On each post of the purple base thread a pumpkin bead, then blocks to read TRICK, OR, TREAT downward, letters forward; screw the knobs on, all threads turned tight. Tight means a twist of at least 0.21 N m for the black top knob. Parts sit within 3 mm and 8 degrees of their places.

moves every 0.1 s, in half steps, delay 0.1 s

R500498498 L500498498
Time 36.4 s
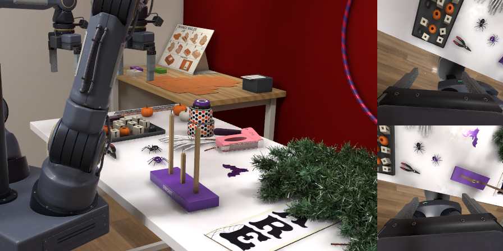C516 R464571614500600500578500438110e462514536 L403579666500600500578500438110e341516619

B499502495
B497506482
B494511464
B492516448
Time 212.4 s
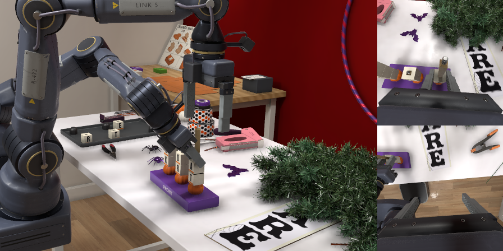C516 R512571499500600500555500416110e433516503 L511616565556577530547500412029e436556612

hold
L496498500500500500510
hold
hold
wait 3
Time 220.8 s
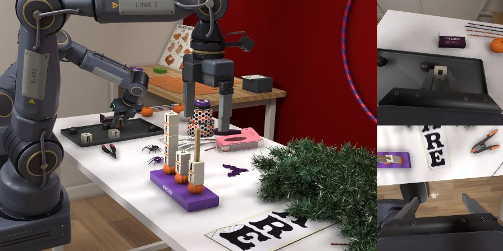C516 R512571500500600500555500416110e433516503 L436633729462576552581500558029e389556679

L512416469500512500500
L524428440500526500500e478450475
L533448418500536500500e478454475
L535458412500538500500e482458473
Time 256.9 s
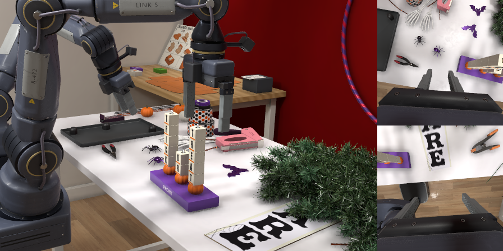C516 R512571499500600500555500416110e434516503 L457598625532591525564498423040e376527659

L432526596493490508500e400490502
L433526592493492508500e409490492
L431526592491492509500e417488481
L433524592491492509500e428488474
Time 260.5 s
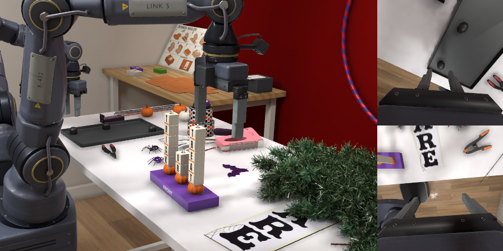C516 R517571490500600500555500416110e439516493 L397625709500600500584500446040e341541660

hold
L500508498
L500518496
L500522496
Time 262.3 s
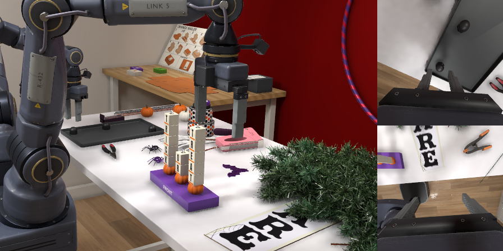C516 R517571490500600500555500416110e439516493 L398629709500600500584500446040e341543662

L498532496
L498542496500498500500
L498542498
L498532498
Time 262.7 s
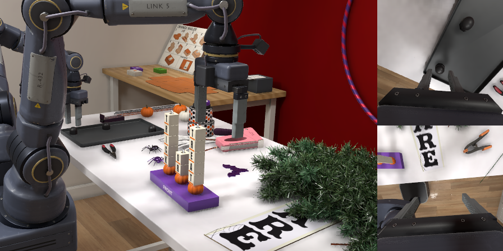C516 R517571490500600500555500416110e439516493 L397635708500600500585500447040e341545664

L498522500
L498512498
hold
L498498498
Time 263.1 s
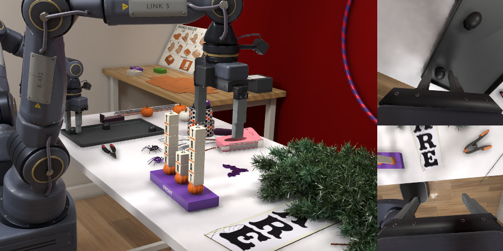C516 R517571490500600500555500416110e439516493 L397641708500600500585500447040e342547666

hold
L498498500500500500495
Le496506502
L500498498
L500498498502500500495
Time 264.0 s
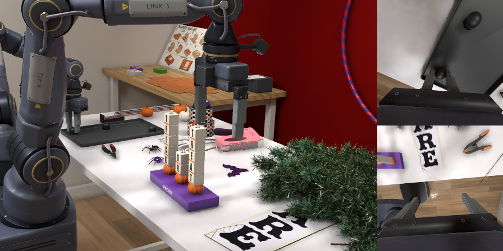C516 R517571490500600500555500416110e439516493 L397640708500600500585500447027e341548666

hold
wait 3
R498494498 L498494500
R498482498e500482500 L498482500e498486502
R498466498e500464500 L498466498e498468502
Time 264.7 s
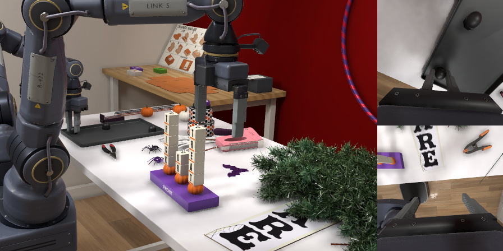C516 R517570490500600500555500416110e439516493 L397640708500600500585500447027e341547666

R498452498e500452500 L498450498e500452500
R498446498e502454500 L500444498e502448496
R500444498e502456502 L500442498e502450496
R498452498e502458502 L500452498e500456498
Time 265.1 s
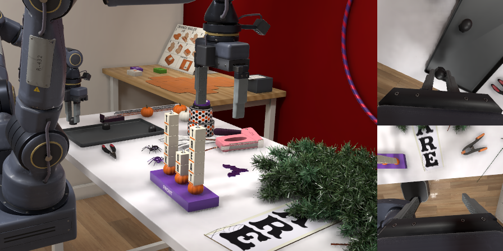C516 R517559490500600500555500416110e440505493 L397628708500600500585500447027e341536665

R498458498e500458500 L498458498e500460500
R498462498e500458498 L498462498e500460502
R498470496e500456498 L498470498e500464506
hold
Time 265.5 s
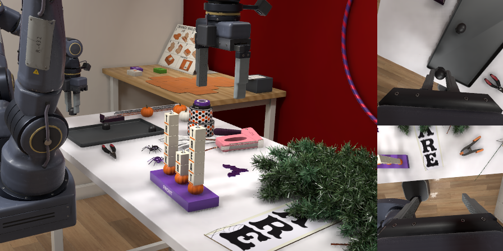C516 R517551490500600500555500416110e439497493 L397621708500600500585500447027e341528665

hold
hold
hold
hold
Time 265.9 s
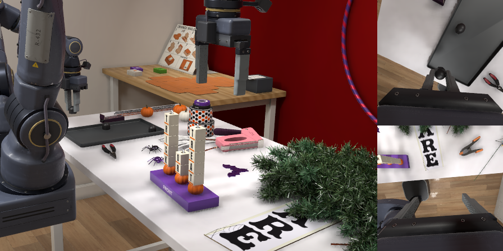C516 R517551490500600500555500416110e439496493 L397621708500600500585500447027e341528666

L509494481500496500500
L522492463500492500500
L536490440500488500500
L547490421500486500500e521474487
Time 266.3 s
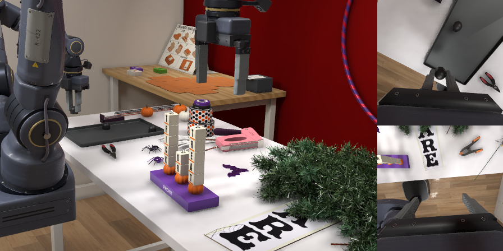C516 R517551490500600500555500416110e439496493 L400620704500600500587500450027e342526665

L556488406500484500500e525472486
L562488398500482498500e531474488
L562488398500480498500e537476490
L562488398498480500500e540482494
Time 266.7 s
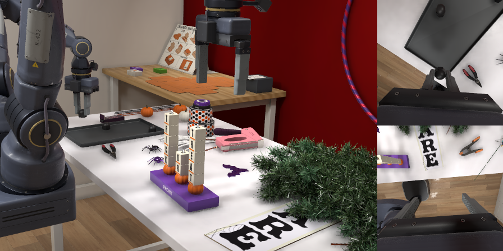C516 R517551490500600500555500416110e439496493 L412618685500600501592500461027e348520662

L562488398498480500500e546486497
L562488398500480500500e548488499
L560488400500480498500e552492501
L560488398498480498500e558496502
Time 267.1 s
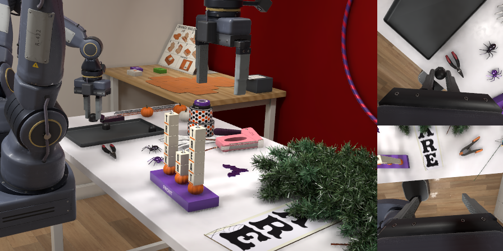C516 R517551490500600500555500416110e439496493 L425616664500600501597501474027e357517661

L560488400498480500500e566500504
L560488400500480500500e572504504
L562488400500480498500e578506499
R498498500 L562488400500480498500e584508493
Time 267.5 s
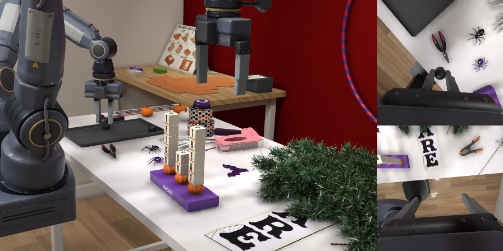C516 R517551490500600500555500416110e439495493 L438614644500600501599500488027e371517662

L562488398498480500500e589508487
L562488400498480500500e591510480
L562488398500480498500e593510474
L560490402500482498500
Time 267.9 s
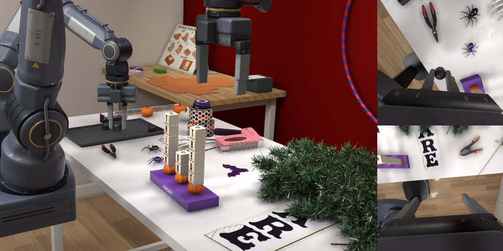C516 R518551490500600500555500416110e439496493 L451612623499600500600501502027e389518659

L560488400500480498500
L560488400500480500500e587512451
L560488398500480498500e587516445
L562488398500482498500e582518439
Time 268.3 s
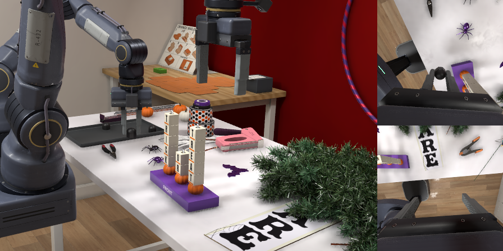C516 R518551490500600500555500416110e439496493 L464609603499600501599500516027e407520651

L560488402500482498500e574516433
L562488404498480500500e572518426
L573488415498478500500e568524426
L584490433500476498500e564532428
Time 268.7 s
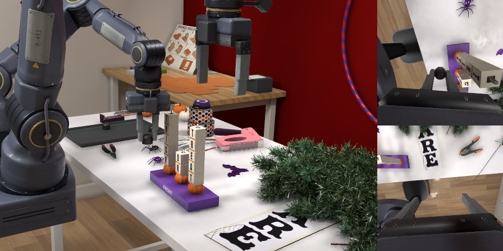C516 R518551490500600500555500416110e439496493 L478607583499600500595501530027e423524637

L590494470500478498500
L587496509500482498500
L570496528500486498500
L548498525500490498500
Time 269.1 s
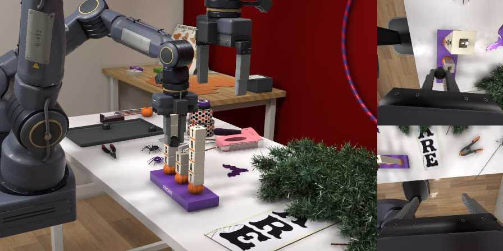C516 R518551490500600500555500416110e439496493 L497606579499600500590501544027e436532624

L523498515
hold
hold
hold
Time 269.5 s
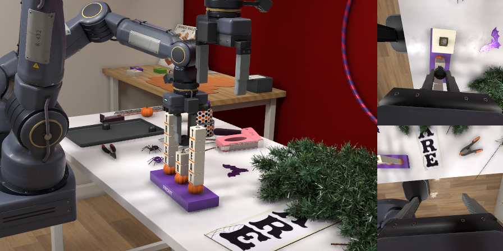C516 R518551490500600500555500416110e439496493 L501606580500600500589500546027e437533623

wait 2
L496498502
hold
L496498502
hold
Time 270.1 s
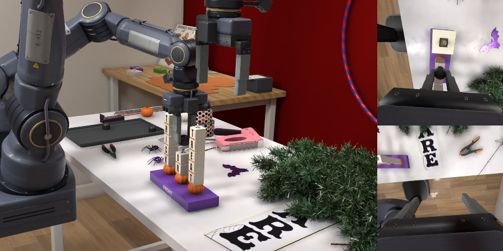C516 R518551490500600500555500416110e439496493 L500606581500600500589500546027e436533624

hold
L496510502
L494520502
L494524502
L496518500
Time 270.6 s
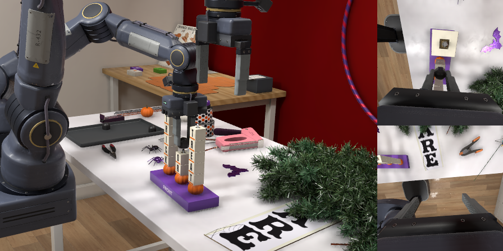C516 R518551490500600500555500416110e439496493 L500609581500600500589500546027e437533624

L498510500
hold
hold
hold
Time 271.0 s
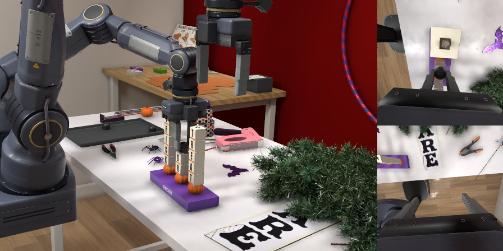C516 R518551490500600500555500416110e439496493 L500611581500600500589500546027e437534624

L496502502e504508504
L496504502500504500500
L496504502500528500500
L496504502500556500500
L496504502500586500500e507520512
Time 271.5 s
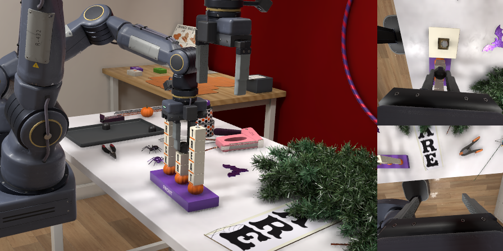C516 R518551489500600500555500416110e439496493 L500611581500600500592500540027e437535625

L496504502500608500500
L496504502500618500500
L496504502500618500500e509526513
L496504502500620500500
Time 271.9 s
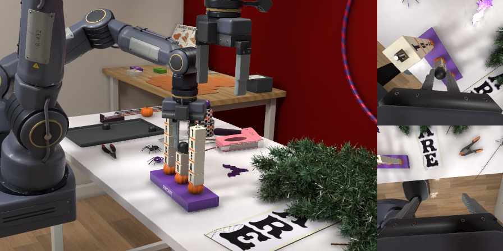C516 R518551490500600500555500416110e439496493 L500611581500600500596500473027e438538627

L496504502500622500500
L496504502500622500500e507524512
L496504502500618500500
L496504502500618500500e507524510
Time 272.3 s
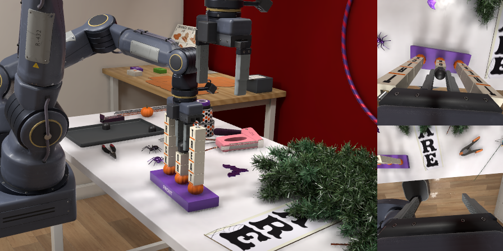C516 R518551490500600500555500416110e439496493 L500611581500600500535500406027e440543630

L496504502502622500500
L496504502502620500500e506522506
L496504502500620500500
L496504502500618500500e506522506
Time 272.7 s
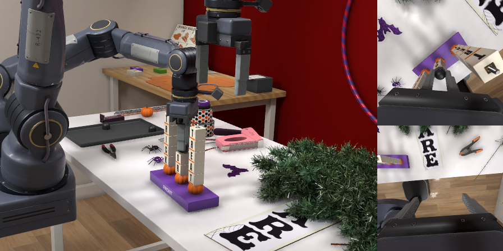C516 R518551490500600500555500416110e439496493 L500611581500600500462500407027e440546631

L496504502502618500500
L496504502502618500500e506522504
L496504502500618500500
L496504502500618500500
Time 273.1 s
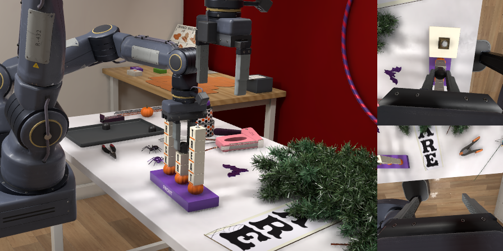C516 R518551490500600500555500416110e439496493 L500611581500600500403500476027e441551633

L496504502502618500500e506520502
L496504502502620500500
L496502502500622500500
L496502502500620500500e504516502
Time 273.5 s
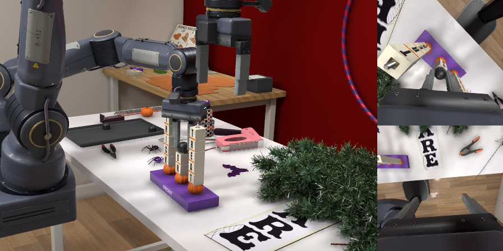C516 R518551490500600500555500416110e439496493 L500611581500600500411500546027e442553633

L496502502500618500500
L496502502500620500500
L496502500500614500500e504514500
L496502500500598500500
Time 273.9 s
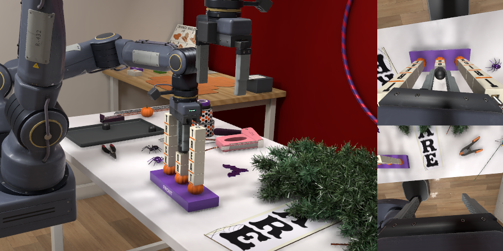C516 R518551490500600500555500416110e439496493 L500611581500600500475500597027e442555634

L496502502500576500500
L496502502500544500500
L496502502500518500500
hold
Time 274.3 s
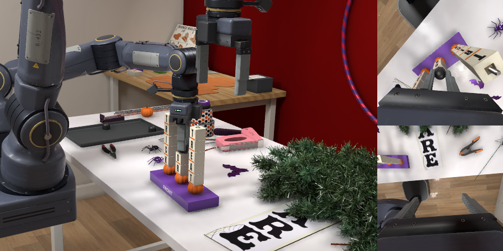C516 R518551489500600500555500416110e439496493 L500611581500600500528500596027e442556634

hold
L496502502500500500511
hold
hold
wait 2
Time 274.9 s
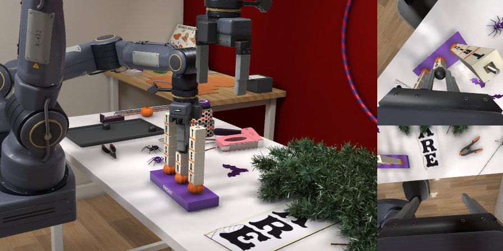C516 R518551490500600500555500416110e439496493 L500612581500600500530500596038e442556634

hold
L498498498500498500500
L496498498500484500500
L496498500500464500500e502500498
L496498502500430498500
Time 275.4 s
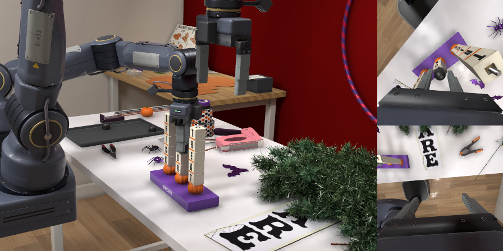C516 R518551490500600500555500416110e439496493 L500612581500600500526500597038e442556634

L498498502500402500500e500496498
L498498500500386500500
L498498500500384500500e500494496
L496498500500382500500
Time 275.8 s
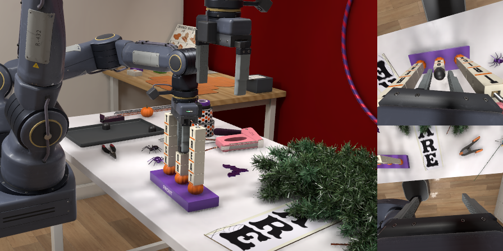C516 R518551490500600500555500416110e439496493 L500612581500600500465500594038e442555634

L496498500500380500500e500490496
L498498500500380500500
L498498500500380500500e498488496
L496498502500384500500
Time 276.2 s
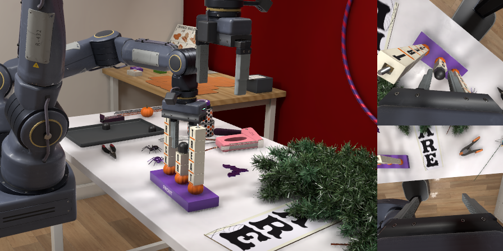C516 R518551490500600500555500416110e439496493 L500612581500600500404500527038e441552633

L496498500500384500500e498490496
L498498500500382500500
L498500500500380500500e500490494
L498498500500384500500
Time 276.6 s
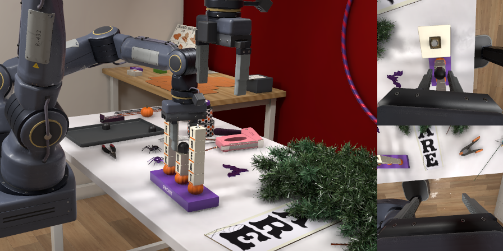C516 R518551490500600500555500416110e439496493 L500612581500600500410500456038e441550632

L496498500500384500500
L496498500500382500500e496484494
L496498502500380500500
L498500502500382500500e498488494
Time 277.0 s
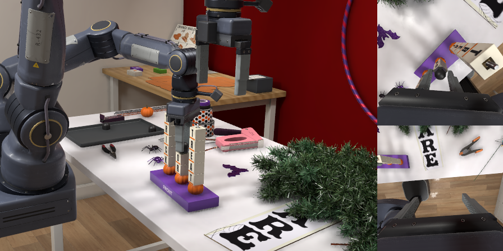C516 R518551490500600500555500416110e439496493 L500612581500600500472500404038e440546631

L498498500500382500500
L498498500500384498500e497484490
L496496500500382498500
L496498502500384500500e495484490
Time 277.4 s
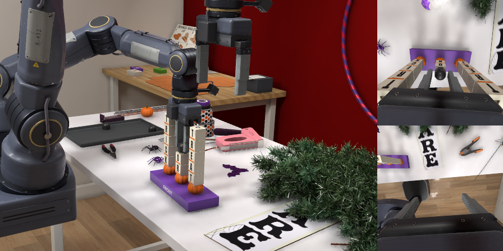C516 R518551489500600500555500416110e439496493 L500612581500600500561500421038e439541629

L498498500500382500500
L498500500500382500500e497486488
L498498500500384498500
L496498500500390498500
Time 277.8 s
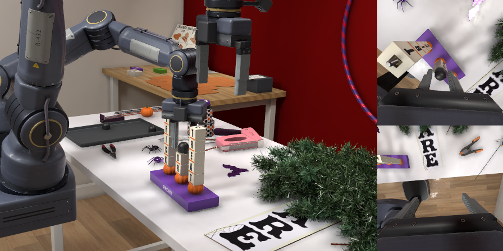C516 R518551490500600500555500416110e439496493 L500612581500600501598500481038e438539627

L496498500500402500500e495486490
L496498500500438500500
L498498502500476500500
hold
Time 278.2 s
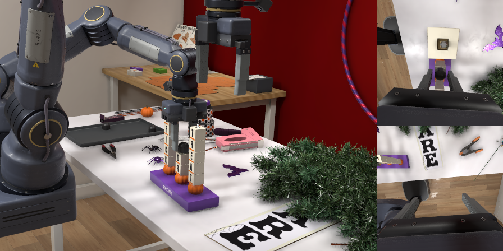C516 R518551490500600500555500416110e439495493 L500612581500600501589500545038e438536625

hold
L496498500500500500495
hold
hold
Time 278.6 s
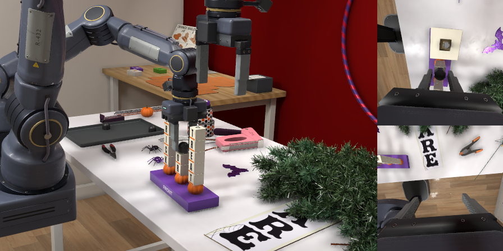C516 R518551490500600500555500416110e439495493 L500612581500600501588500547037e438535625

L498498500500500498495
hold
L496498500500500500495
hold
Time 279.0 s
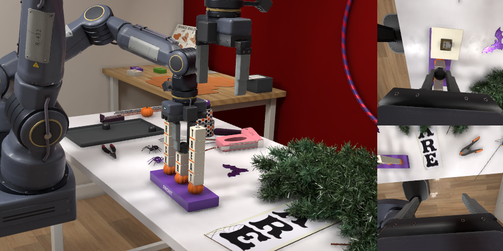C516 R518551490500600500555500416110e439495493 L500612581500600501588499547027e438535625

hold
L496500500500506500500
L496500500500528500505
L496500500500556500500
L496500500500584500500e505520512
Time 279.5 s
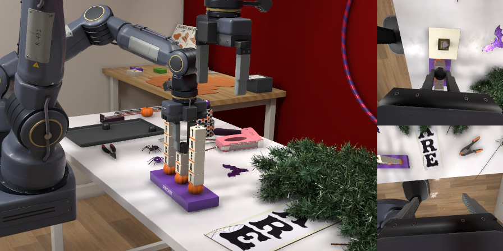C516 R518551490500600500555500416110e439495493 L500612581500600501592499540027e438535625

L496500500500602502500
L496500500500608502500
L496500500500608500500e507520512
L496498500500612502500
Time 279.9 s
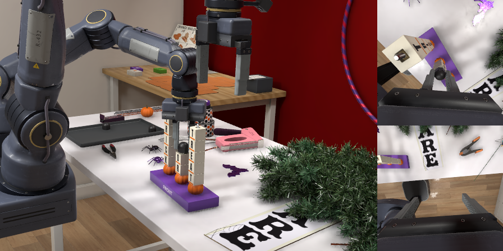C516 R518551490500600500555500416110e439496493 L500612581501600500594500467027e439540628

L496498500500612502500
L494498500500610502500e507522510
L494498500500610500500
L494498502500612502500
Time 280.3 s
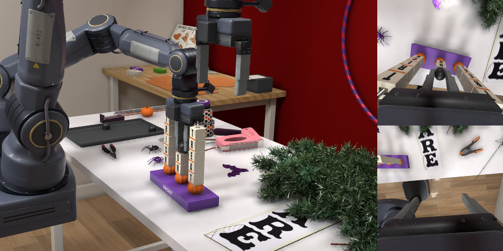C516 R518551490500600500555500416110e439496493 L500612581501600500552500414027e439542630

L494498502500608502500e506522506
L494498502502610502500
L494498502502608500500
L494498502500610500500e506520506
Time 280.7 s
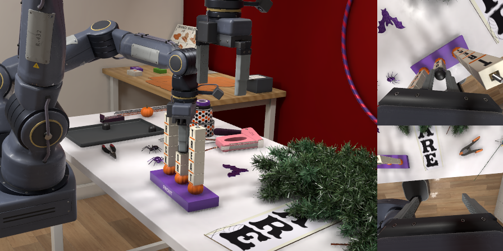C516 R518551490500600500555500416110e439496493 L500612581500600500468500405027e440546631

L496498502502612500500
L496498504502612502500
L496498504502612500500e504518504
L496498504502612500500
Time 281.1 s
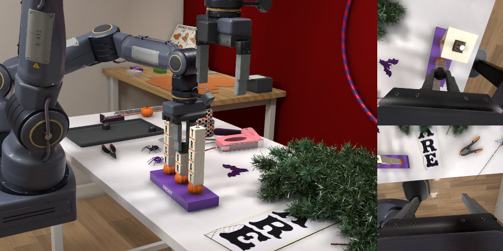C516 R518551490500600500555500416110e439496493 L500612581500600500415500447027e441549632

L496498504500610500500
L496498504500610500500e502514504
L496498504500612500500
L496498504500610500500e504516502
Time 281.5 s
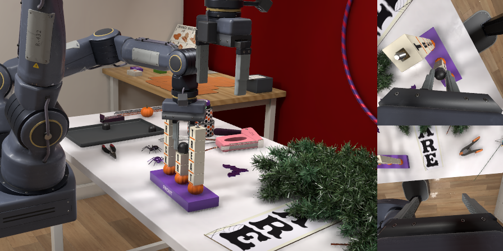C516 R518551489500600500555500416110e439496493 L500612581500600500405500532027e442553633

L496498504500612500500
L496498504500610500500e504514502
L496498502500612500500
L498498502500608500500e504514500
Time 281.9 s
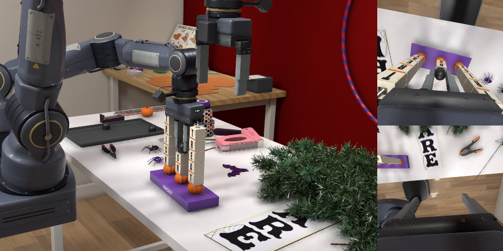C516 R518551490500600500555500416110e439495493 L500612581500600500455500590027e442555634

L498498502500608500500
L498498502500594500500
L498498502500572500500e502510500
L498498502500542500500
